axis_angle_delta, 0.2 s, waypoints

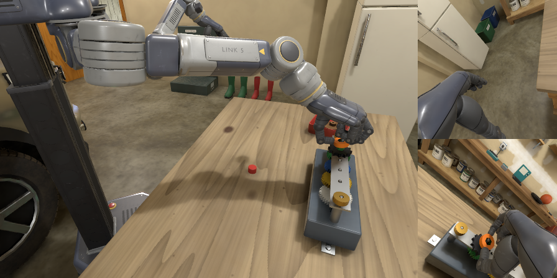R 578 -576 113, 13 -13 -98, 76 -62 18, 14, tips 18 26 106, 17 66 108, 6 45 63, -10 43 56, -22 41 51. L 541 133 187, 0 0 -100, -100 0 0, 96, tips 15 12 123, 21 -106 124, 4 -106 125, -13 -107 122, -28 -104 102. Base. Camera 174 -912 429, 25 81 -53, 95 -32 -5

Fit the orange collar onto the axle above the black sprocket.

right position: 0.2 0.0 -0.1; rotation: 0.68 0.32 -0.66 0.8; gripper: 0.0; thumb: 0.0 0.6 -0.2; index: 0.1 -0.7 -0.3; middle: 0.0 0.0 0.0; ring: 0.0 0.0 0.0; little: 0.0 0.0 0.0
left position: 0.0 0.0 0.0
base: 0.0 0.0 0.0
